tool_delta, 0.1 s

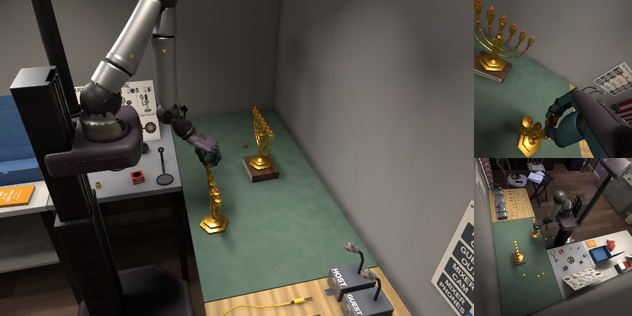R -96 775 1063, 6 100 -3, 100 -6 -7, 10, tips 15 32 124, 24 57 125, 5 58 125, -10 43 56, -22 42 51. Base. Camera 1024, 0 58 82, 100 0 0

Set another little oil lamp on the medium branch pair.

R508495512500500501490t502513496i498492497m500493497r500500500l500500500 B500500500
